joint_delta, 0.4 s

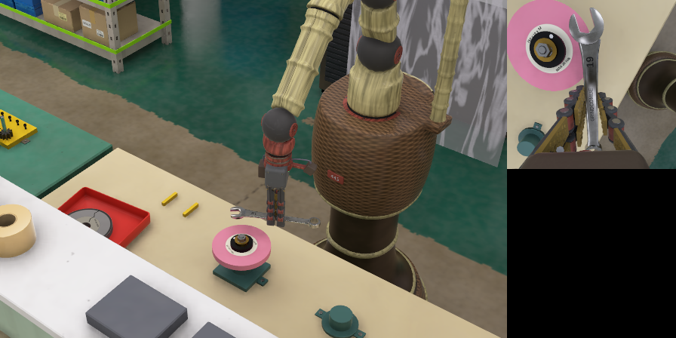R joints -10 15 32 88 1 43 68, 603 102 146, 2 2 -100, -86 -52 -2, 18. Torso joints 243. Camera 1713 1015 1431, -59 -52 -62, -67 74 0

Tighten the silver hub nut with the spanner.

R600507509504492481502482
